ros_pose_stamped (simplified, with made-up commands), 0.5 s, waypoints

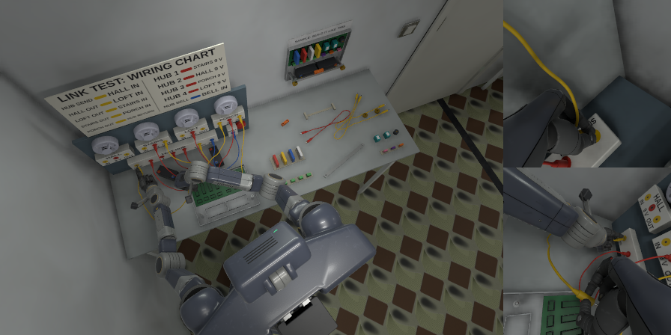R 537 67 163, -12 -12 -99, 70 69 -17, 0, tips 18 35 106, 19 55 108, 6 45 63, -10 43 56, -22 42 50. L 789 227 84, 99 -9 14, -16 -24 96, 0, tips 13 -39 125, 17 -49 125, 7 -44 65, -10 -42 59, -21 -40 54. Base. Camera 34 44 1474, 31 -18 -93, -57 -82 -3
right_pose: {position: {x: 0.5367, y: 0.0671, z: 0.1634}, orientation: {x: -0.382, y: -0.920, z: 0.080, w: 0.032}}
right_gripper: {position: 0.0001}
right_thumb: {thumb_x: 0.0184, thumb_y: 0.0348, thumb_z: 0.1062}
right_index: {index_x: 0.0187, index_y: 0.0550, index_z: 0.1080}
right_middle: {middle_x: 0.0065, middle_y: 0.0447, middle_z: 0.0625}
right_ring: {ring_x: -0.0098, ring_y: 0.0426, ring_z: 0.0558}
right_little: {little_x: -0.0220, little_y: 0.0418, little_z: 0.0505}
left_pose: {position: {x: 0.7892, y: 0.2269, z: 0.0841}, orientation: {x: 0.536, y: 0.377, z: 0.578, w: 0.487}}
left_gripper: {position: 0.0000}
left_thumb: {thumb_x: 0.0130, thumb_y: -0.0390, thumb_z: 0.1252}
left_index: {index_x: 0.0172, index_y: -0.0485, index_z: 0.1247}
left_middle: {middle_x: 0.0065, middle_y: -0.0436, middle_z: 0.0646}
left_ring: {ring_x: -0.0102, ring_y: -0.0415, ring_z: 0.0592}
left_little: {little_x: -0.0213, little_y: -0.0404, little_z: 0.0536}
base: {forward: 0.0000, left: 0.0000, turn_left: 0.000}

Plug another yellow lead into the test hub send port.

right_pose: {position: {x: 0.5373, y: 0.0676, z: 0.1638}, orientation: {x: -0.385, y: -0.919, z: 0.078, w: 0.033}}
right_gripper: {position: 0.0003}
right_thumb: {thumb_x: 0.0193, thumb_y: 0.0469, thumb_z: 0.1010}
right_index: {index_x: 0.0216, index_y: 0.0412, index_z: 0.0981}
right_middle: {middle_x: 0.0065, middle_y: 0.0443, middle_z: 0.0632}
right_ring: {ring_x: -0.0099, ring_y: 0.0428, ring_z: 0.0556}
right_little: {little_x: -0.0215, little_y: 0.0414, little_z: 0.0513}
left_pose: {position: {x: 0.7933, y: 0.2256, z: 0.0841}, orientation: {x: 0.538, y: 0.379, z: 0.575, w: 0.485}}
left_thumb: {thumb_x: 0.0159, thumb_y: -0.0523, thumb_z: 0.1215}
left_index: {index_x: 0.0191, index_y: -0.0398, index_z: 0.1212}
left_middle: {middle_x: 0.0065, middle_y: -0.0446, middle_z: 0.0657}
left_ring: {ring_x: -0.0102, ring_y: -0.0426, ring_z: 0.0575}
left_little: {little_x: -0.0214, little_y: -0.0413, little_z: 0.0525}
base: {forward: -0.0001, left: 0.0003, turn_left: 0.000}
